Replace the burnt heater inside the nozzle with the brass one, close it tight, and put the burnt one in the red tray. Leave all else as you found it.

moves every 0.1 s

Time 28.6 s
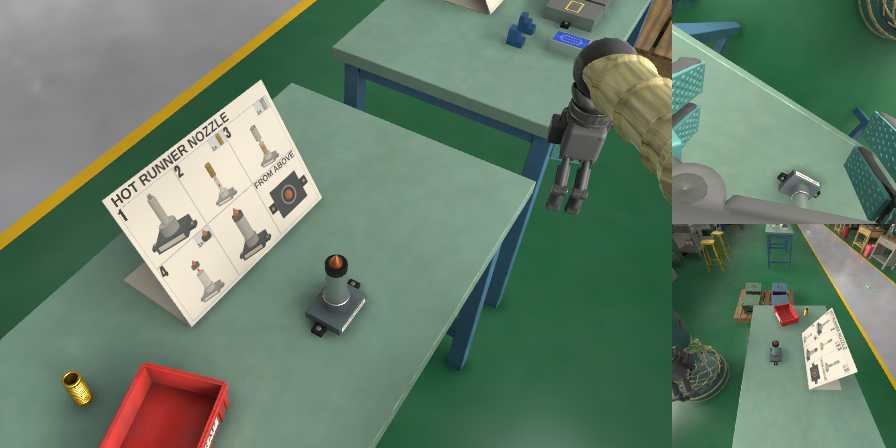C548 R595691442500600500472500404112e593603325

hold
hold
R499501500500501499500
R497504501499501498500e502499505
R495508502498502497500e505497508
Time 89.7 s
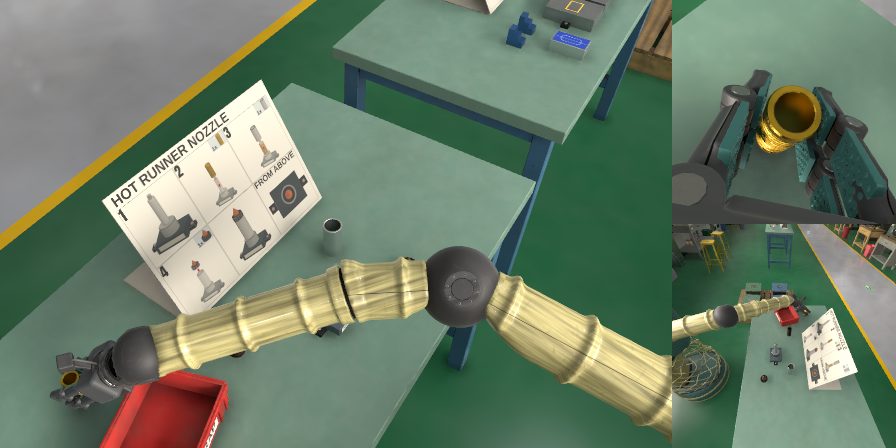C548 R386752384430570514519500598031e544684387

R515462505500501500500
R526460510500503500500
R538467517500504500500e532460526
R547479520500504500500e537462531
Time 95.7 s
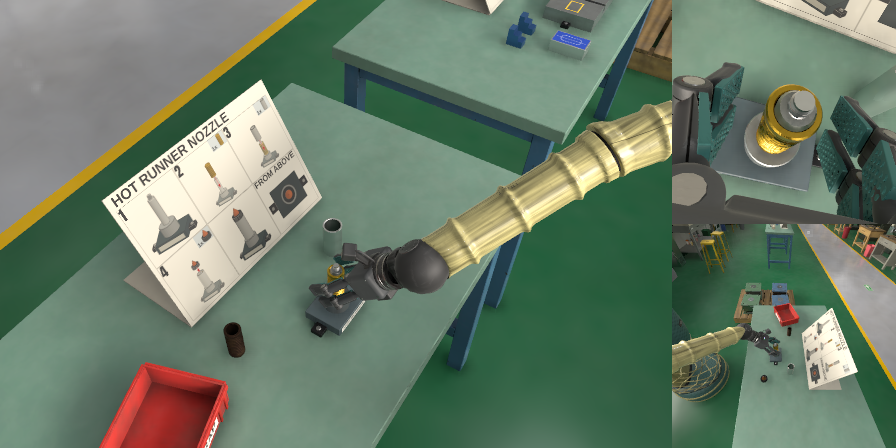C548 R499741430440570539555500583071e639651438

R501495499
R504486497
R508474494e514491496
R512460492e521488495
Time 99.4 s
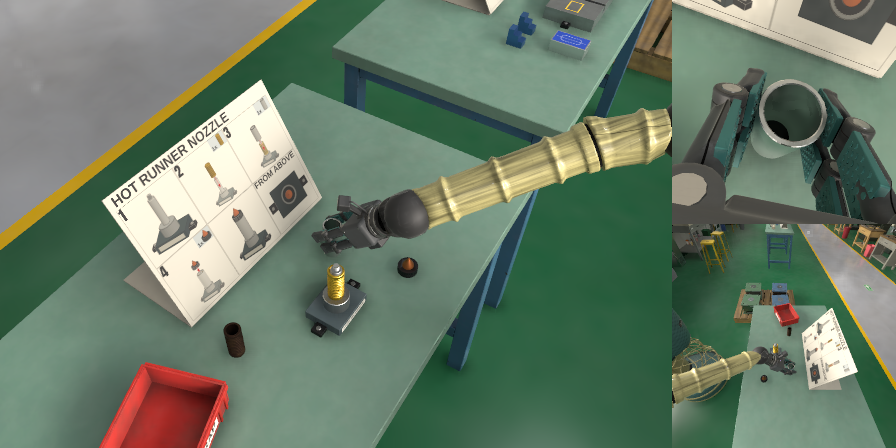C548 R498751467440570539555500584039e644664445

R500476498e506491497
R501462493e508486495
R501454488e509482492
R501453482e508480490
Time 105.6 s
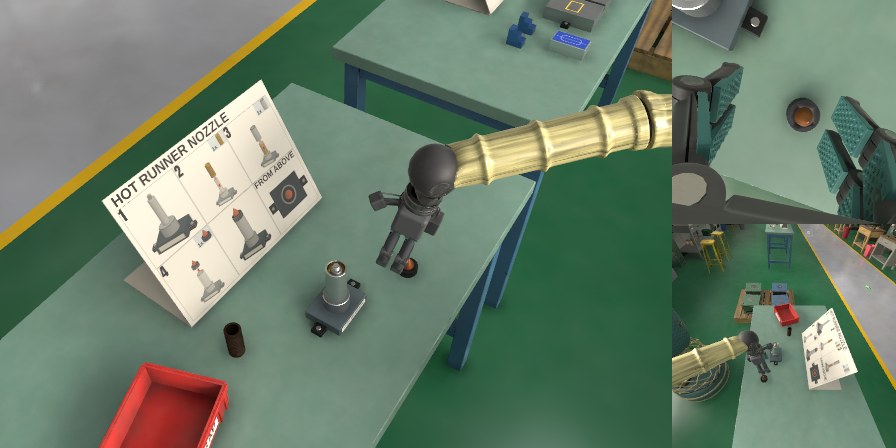C548 R531738446484598508539499592072e658656442

R520523518494496486500
R515518513495498489500
R508510507497499494500
hold
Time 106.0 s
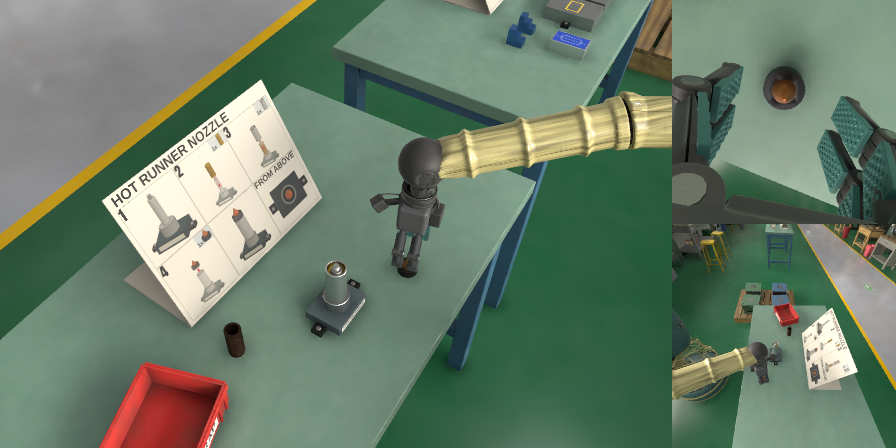C548 R537746452499600499535501594072e654659444

R501499500
hold
hold
R499506499
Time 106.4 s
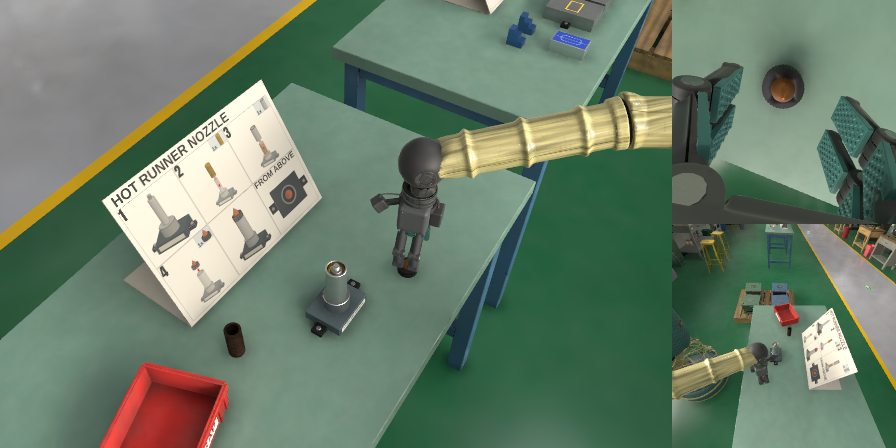C548 R538746453500600500535501594072e654659444

R499514499
R499520499
R500524499e495508504
R500523499e495509504
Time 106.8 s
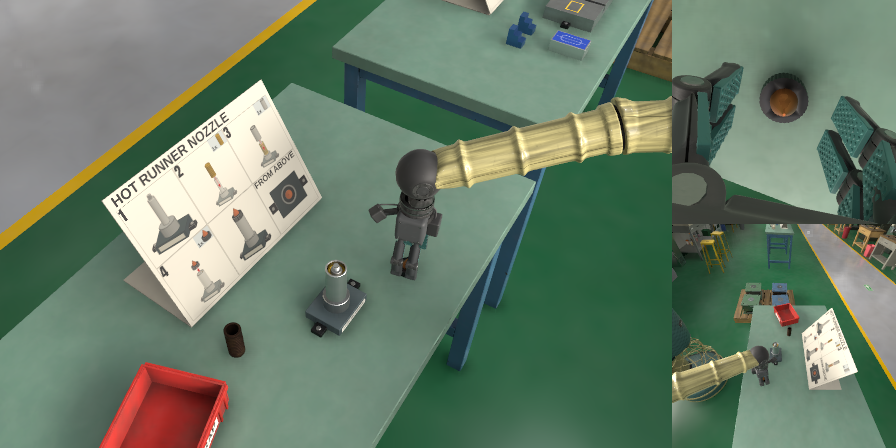C548 R537754452500600500535500594072e652661445

R499518499e496507503
R500510499e497504502
Re499501501
hold
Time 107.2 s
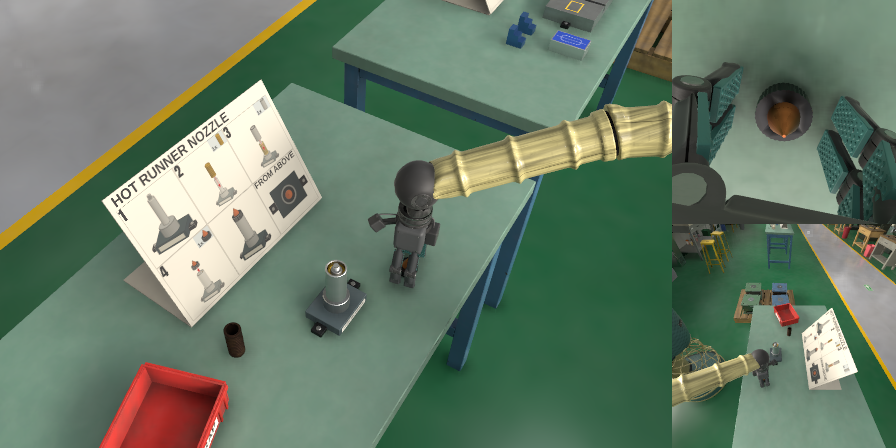C548 R537759452500600500535500594072e651663445

hold
R500500499500500500460
R500499499500500500460
R500499499501500500460
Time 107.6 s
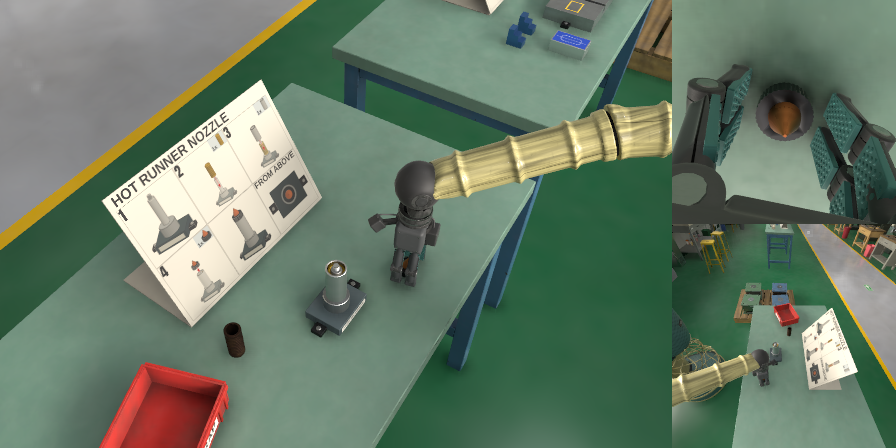C548 R537759452500600499535501594048e651663445

R500499499501500500460
R500499499500500500490
R500491499500500500490
R499478499500500500490
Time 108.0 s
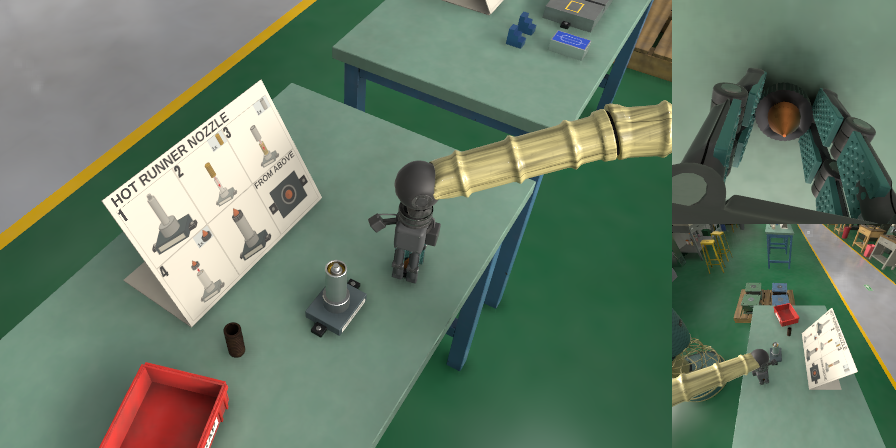C548 R537758452500600500535500594040e651662445

R494463496500499500500e501488494
R489453491e496483491
R481452486e487478488
R474454482500499499500e478476485
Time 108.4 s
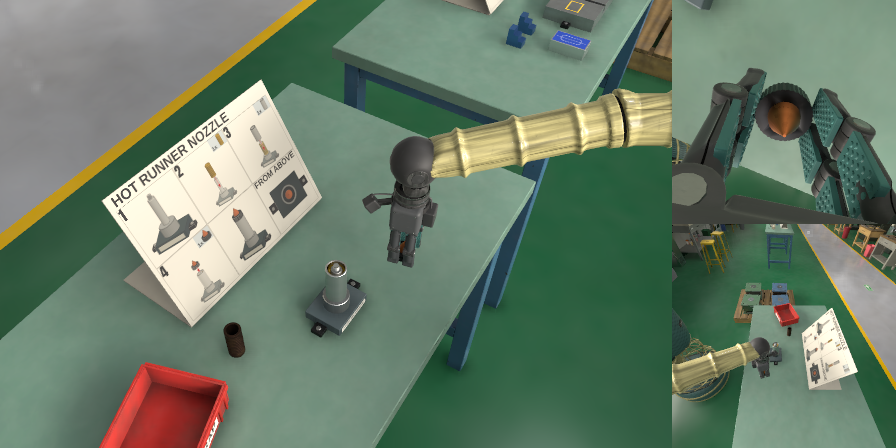C548 R532740449500600500534500594040e650655442

R470460480500498499500
R467463479500498500500
R465466477500498501500
R463469474500498501500
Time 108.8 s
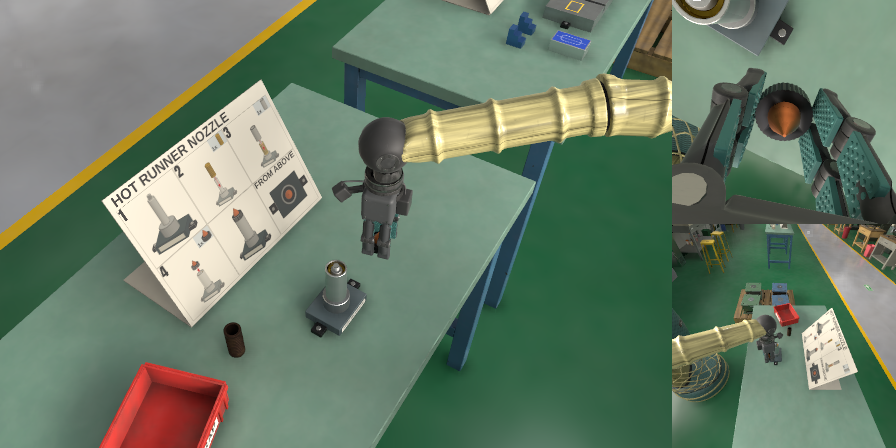C548 R518724441500600500531500595040e636645434

R461479473500498500500
R459492473500498500500
R467504479
R482513488500499501500e482504497
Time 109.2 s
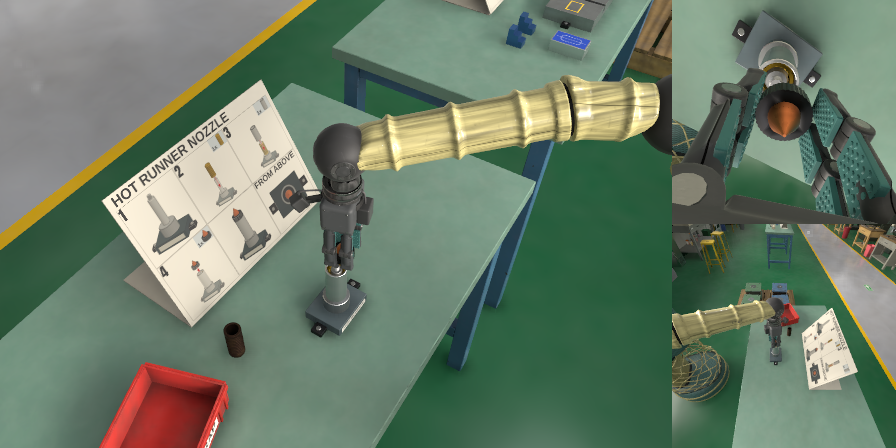C548 R502720430501600500529500596040e620641426

R494512496e494506503
hold
hold
hold
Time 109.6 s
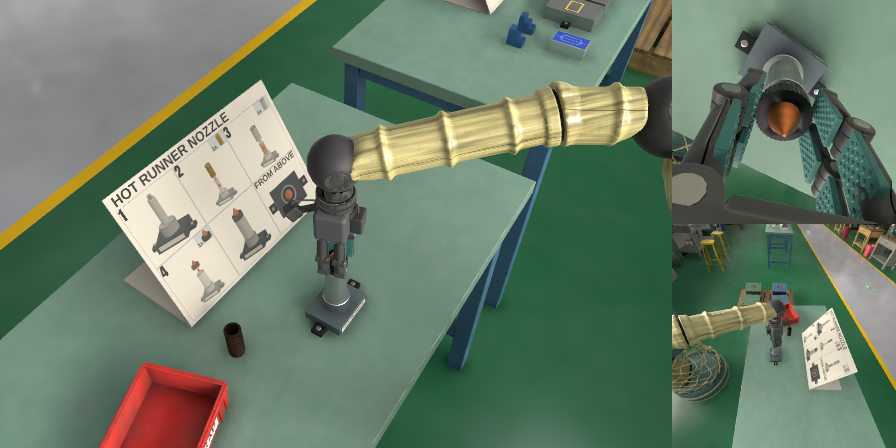C548 R500723429500600500528500596040e618642427

hold
R501500499
R501502499
R500503499
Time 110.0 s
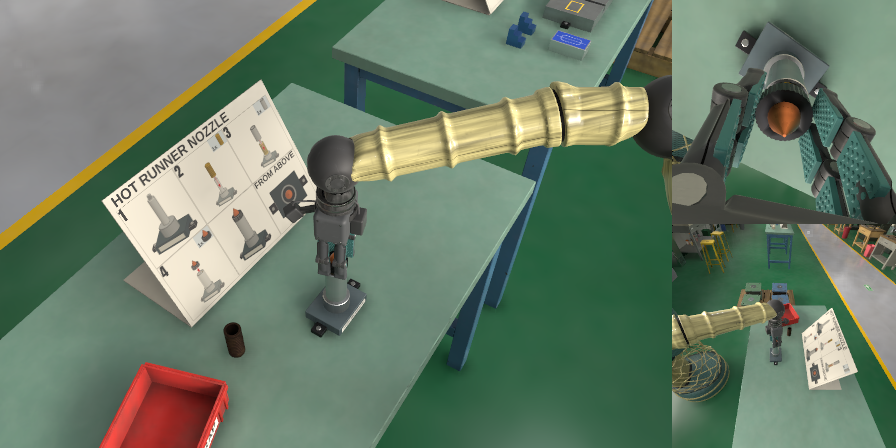C548 R500724429500600500528500596040e618642427

R500505499
hold
hold
R501501499500522500500
